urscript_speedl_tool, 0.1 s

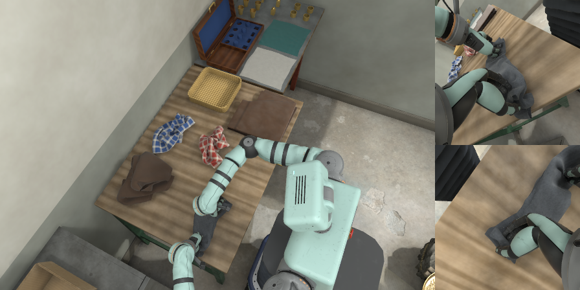R -46 1311 463, 47 57 67, -33 82 -47, 24, tips 12 21 104, 18 58 105, 3 58 105. L -151 1316 282, -4 99 -12, -29 -12 -95, 36, tips 13 -15 105, 18 -64 105, 3 -64 105. Base. Camera 2148, -4 86 50, 100 5 0

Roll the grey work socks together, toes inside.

speedl(in_tool([-0.005, -0.023, -0.068, -0.47, 0.03, -0.04]), a=5) # right
rq_move(86) # right
set_thumb([-0.001, -0.040, 0.000]) # right
set_index([0.000, 0.031, 0.000]) # right
set_middle([0.000, 0.065, -0.010]) # right
speedl(in_tool([-0.013, 0.018, -0.105, 0.39, -0.03, 0.00]), a=5) # left
rq_move(143) # left
set_thumb([0.000, 0.000, 0.000]) # left
set_index([0.000, 0.000, 0.000]) # left
set_middle([0.000, 0.000, 0.000]) # left
set_base([0.000, 0.000, 0.00])
